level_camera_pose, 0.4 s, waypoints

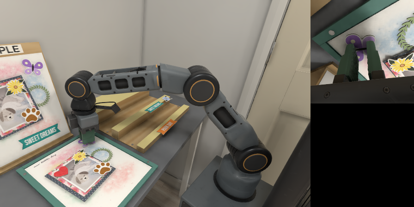R -199 391 485, -1 100 0, 61 0 -79, 17. Base. Camera 416, 4 45 89, 100 -8 0
R450598371499600500561500421017 B500500500

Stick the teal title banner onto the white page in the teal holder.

R450599371499600500561500421014
